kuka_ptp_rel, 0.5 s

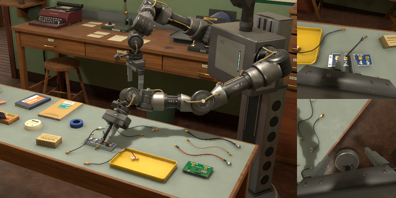R joints 116 11 -110 81 -79 27 158, 576 -124 152, 0 0 -100, 0 -100 0, 110. L joints 63 -7 -39 42 23 -70 36, 831 139 38, 66 31 -68, 43 -90 1, 15. Torso joints 612. Camera 1332 1505 849, -42 -82 -40, -89 45 2

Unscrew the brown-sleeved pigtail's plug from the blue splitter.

R: PTP_REL {A1 -0.08, A2 -0.04, A3 -0.03, A4 -0.13, A5 0.06, A6 -0.02, A7 -0.09}
L: PTP_REL {A1 -5.54, A2 2.54, A3 38.12, A4 7.71, A5 -48.70, A6 8.67, A7 -24.05}
